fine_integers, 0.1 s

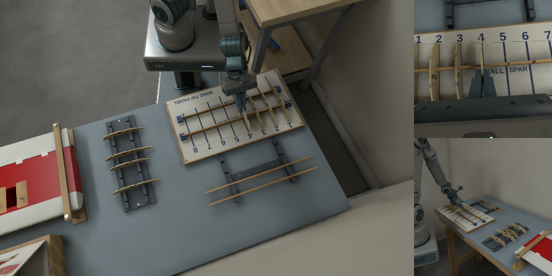R 403 259 54, 51 19 -84, 34 -94 0, 2. Base. Camera 838 153 853, -37 -2 -93, -2 100 -1
40291,25899,5399,-28761,-5080,-8534,230,0,0,0

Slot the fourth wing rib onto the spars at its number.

40287,25907,4783,-28693,-5040,-8620,31,4,1,-1
